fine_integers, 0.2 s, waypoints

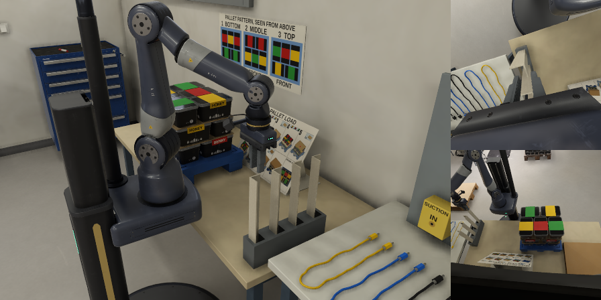R 276 -229 339, 0 0 -100, -5 100 0, 24. Base. Camera -241 -1004 841, 42 79 -44, 88 -48 -2
27594,-22909,33864,773,-31401,-15,2356,0,0,0

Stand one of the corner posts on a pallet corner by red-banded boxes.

27662,-22824,32752,764,-31398,-11,2356,12,-22,0
